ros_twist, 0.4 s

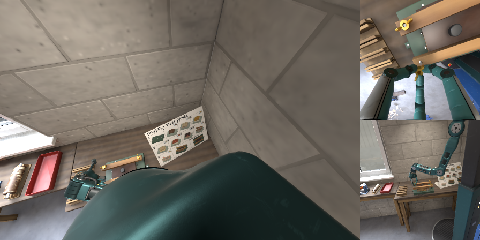R 444 247 134, 0 1 -100, -97 -26 -1, 13, tips 0 -15 153, 12 7 152, -13 8 152. Base. Camera 83 -47 900, 41 -37 -83, -66 -75 0

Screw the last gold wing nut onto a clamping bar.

twist: {linear: {x: -0.002, y: -0.007, z: -0.043}, angular: {x: 0.05, y: -0.10, z: 0.00}}
gripper: {position: 0.000}
thumb: {thumb_x: 0.000, thumb_y: 0.000, thumb_z: 0.000}
index: {index_x: 0.001, index_y: 0.000, index_z: 0.001}
middle: {middle_x: 0.000, middle_y: 0.000, middle_z: 0.000}
cmd_vel: {linear: {x: 0.000, y: 0.000}, angular: {z: 0.000}}
